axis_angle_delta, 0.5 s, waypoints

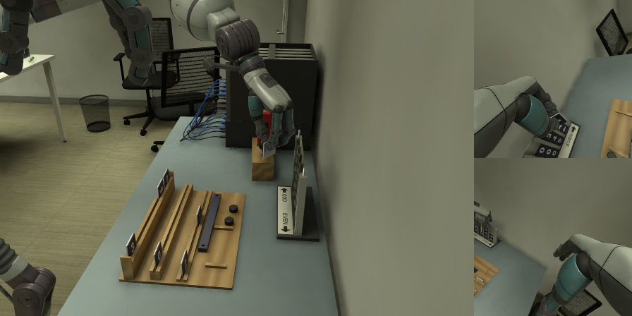R 605 -339 1337, 0 0 -100, 100 0 0, 119, tips 21 -14 152, 30 130 154, 6 130 155. L 818 99 1043, 4 -1 -100, -78 63 -4, 0, tips 21 -47 153, 30 -66 154, 6 -68 154. Base. Camera 808 -721 1433, -7 88 -47, 100 8 0

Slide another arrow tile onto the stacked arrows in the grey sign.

right position: 0.0 0.0 0.3; rotation: 0.08 -1.00 0.01 0.1; thumb: 0.0 0.0 0.0; index: 0.0 0.0 0.0; middle: 0.0 0.0 0.0
left position: 6.5 0.1 0.2; rotation: -0.02 -0.02 1.00 29.5; gripper: 0.0; thumb: 0.2 -1.2 -0.4; index: -0.1 0.8 -0.3; middle: 0.0 0.5 -0.2
base: 0.0 0.0 0.0
